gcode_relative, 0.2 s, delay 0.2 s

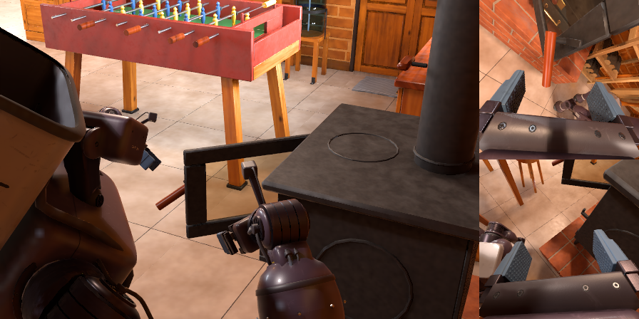R 530 -5 647, 0 83 -56, 96 16 24, 94. L 469 672 471, 57 -57 -59, -32 -82 48, 94. Camera 216 -876 1236, 29 85 -44, 95 -32 1

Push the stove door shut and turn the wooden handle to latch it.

T2 G91 G1 X5.8 Y-4.1 Z-18.9 A-2.4 B3.3 C-3.7 S94.0
